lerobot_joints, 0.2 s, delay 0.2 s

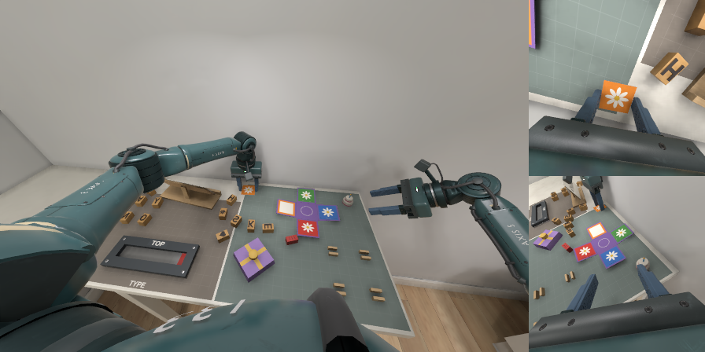R joints 43 37 -30 76 -85 80 -65, 552 -187 923, 13 78 -62, 99 -16 0, 70. L joints 72 32 -83 63 -102 80 -134, 577 242 832, 1 0 -100, -25 97 0, 54. Torso joints 397. Base. Camera 109 25 1334, 72 23 -65, 30 -95 0
{"right_j1.pos": 43.2, "right_j2.pos": 37.2, "right_j3.pos": -30.3, "right_j4.pos": 76.2, "right_j5.pos": -85.1, "right_j6.pos": 79.8, "right_j7.pos": -65.1, "right_grip.pos": 64, "left_j1.pos": 72.4, "left_j2.pos": 32.0, "left_j3.pos": -83.1, "left_j4.pos": 62.7, "left_j5.pos": -102.5, "left_j6.pos": 80.5, "left_j7.pos": -134.4, "left_grip.pos": 49, "t1.pos": 396.9, "forward.pos": 0.0, "left.pos": 0.0, "turn_left.pos": 0.0}

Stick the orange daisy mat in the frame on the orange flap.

{"right_j1.pos": 43.1, "right_j2.pos": 37.2, "right_j3.pos": -30.3, "right_j4.pos": 76.2, "right_j5.pos": -85.1, "right_j6.pos": 79.8, "right_j7.pos": -65.0, "right_grip.pos": 64, "left_j1.pos": 72.6, "left_j2.pos": 32.4, "left_j3.pos": -83.1, "left_j4.pos": 63.2, "left_j5.pos": -102.1, "left_j6.pos": 81.1, "left_j7.pos": -134.4, "left_grip.pos": 46, "t1.pos": 396.7, "forward.pos": 0.0, "left.pos": 0.0, "turn_left.pos": 0.0}
